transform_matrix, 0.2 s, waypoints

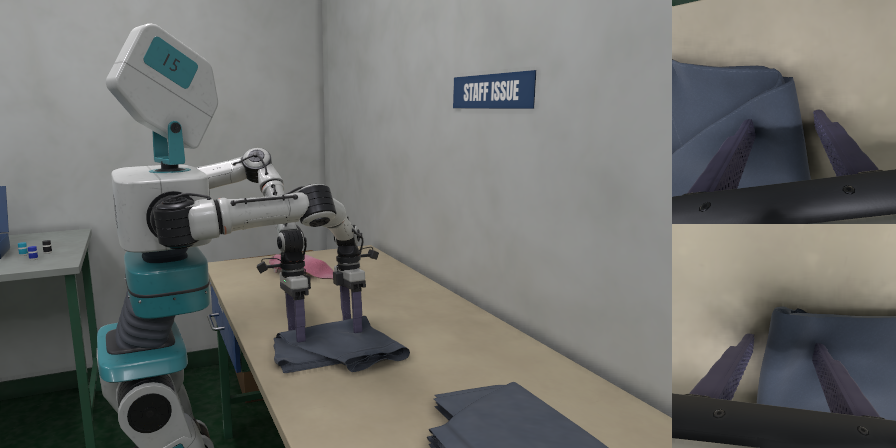R 533 -78 819, 0 -11 -99, -5 -99 11, 73. L 367 -68 819, -1 -11 -99, 6 99 -11, 73. Base. Camera -99 -1439 1441, 39 90 -21, 92 -40 -2
right matrix: 0.999 -0.055 0.000 0.533 -0.054 -0.992 -0.113 -0.078 0.006 0.113 -0.994 0.819; gripper: 0.073
left matrix: -0.998 0.058 -0.009 0.367 0.059 0.992 -0.114 -0.068 0.002 -0.115 -0.993 0.819; gripper: 0.073
base: 0.000 0.000 0.000

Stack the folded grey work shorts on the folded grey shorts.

right matrix: 0.999 -0.053 -0.010 0.533 -0.054 -0.990 -0.133 -0.085 -0.002 0.133 -0.991 0.818; gripper: 0.067
left matrix: -0.998 0.058 -0.009 0.367 0.059 0.989 -0.136 -0.076 0.001 -0.136 -0.991 0.818; gripper: 0.059
